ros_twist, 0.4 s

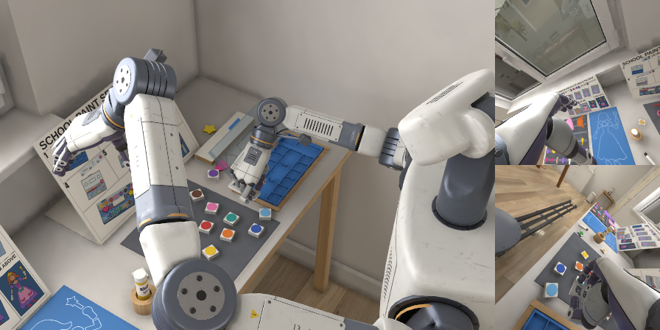R 455 -418 62, 5 -1 -100, 33 95 0, 16, tips 17 25 107, 17 67 108, 6 45 64, -10 43 56, -21 42 51. L 625 -10 518, 0 0 -100, -100 0 0, 96, tips 15 12 123, 21 -106 124, 4 -106 125, -13 -107 122, -28 -104 102. Base. Camera 204 746 1310, 16 -70 -69, -98 -21 -1

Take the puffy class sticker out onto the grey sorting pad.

right_twist: {linear: {x: 0.004, y: 0.124, z: -0.015}, angular: {x: -0.01, y: -0.06, z: 0.72}}
right_gripper: {position: 0.001}
right_thumb: {thumb_x: 0.000, thumb_y: 0.000, thumb_z: 0.000}
right_index: {index_x: 0.000, index_y: 0.000, index_z: 0.000}
right_middle: {middle_x: 0.000, middle_y: 0.000, middle_z: 0.000}
right_ring: {ring_x: 0.000, ring_y: 0.000, ring_z: 0.000}
right_little: {little_x: 0.000, little_y: 0.000, little_z: 0.000}
left_twist: {linear: {x: 0.000, y: 0.000, z: 0.000}, angular: {x: 0.00, y: 0.00, z: 0.00}}
left_gripper: {position: 0.096}
left_thumb: {thumb_x: 0.000, thumb_y: 0.000, thumb_z: 0.000}
left_index: {index_x: 0.000, index_y: 0.000, index_z: 0.000}
left_middle: {middle_x: 0.000, middle_y: 0.000, middle_z: 0.000}
left_ring: {ring_x: 0.000, ring_y: 0.000, ring_z: 0.000}
left_little: {little_x: 0.000, little_y: 0.000, little_z: 0.000}
cmd_vel: {linear: {x: 0.000, y: 0.000}, angular: {z: 0.000}}
